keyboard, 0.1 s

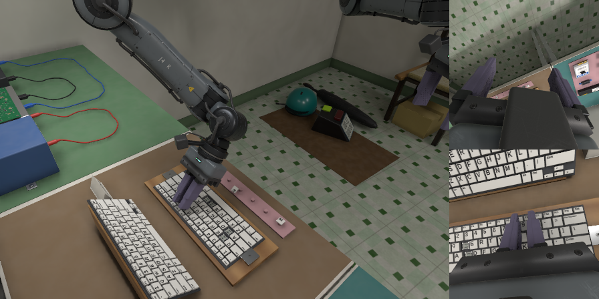R -89 541 471, -50 76 -41, -64 0 77, 15. L 431 321 525, -7 100 -7, 0 -7 -100, 94. Base. Camera 569, 1 63 77, 100 -2 0

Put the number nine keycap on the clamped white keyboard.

R> x4
